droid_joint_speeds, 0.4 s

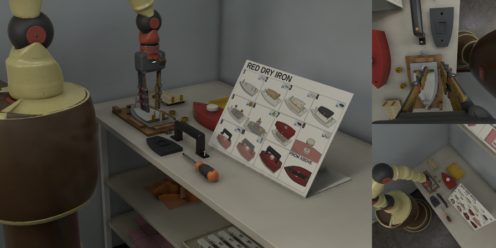R joints 14 -1 43 116 -3 22 -92, 394 -94 103, 0 -2 -100, -99 17 0, 35. Torso joints 252. Base. Camera -667 -1412 701, 63 68 -37, 74 -68 1

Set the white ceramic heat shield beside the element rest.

[-0.64, 0.15, -0.05, -0.20, 0.01, 0.10, 0.64, 0.74, 0.000, 0.000, 0.000, 0.000]
